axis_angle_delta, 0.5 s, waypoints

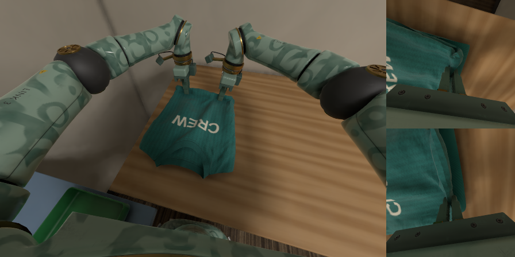R 633 -39 74, -3 12 -99, 99 -10 -4, 7. L 650 108 78, -5 -9 -99, 99 -9 -4, 7. Base. Head 9 54. Camera 189 11 447, 58 9 -81, 15 -99 0

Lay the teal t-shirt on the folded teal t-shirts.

right position: 1.5 -0.1 -1.7; rotation: -0.11 0.99 -0.01 0.9; gripper: 0.6
left position: 1.5 -0.3 -1.8; rotation: 0.42 0.91 0.01 0.9; gripper: 0.7
base: 0.0 0.0 0.0
